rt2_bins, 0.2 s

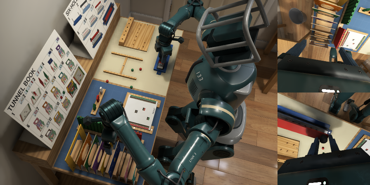R 306 -213 899, -1 1 -100, -55 84 1, 33. L 384 372 1084, -1 0 -100, 0 -100 0, 110. Base. Camera 223 770 2067, 11 -53 -84, -97 -26 4

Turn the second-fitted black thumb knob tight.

0 128 128 128 127 126 220 180 128 128 128 128 128 128 0 128 128 128
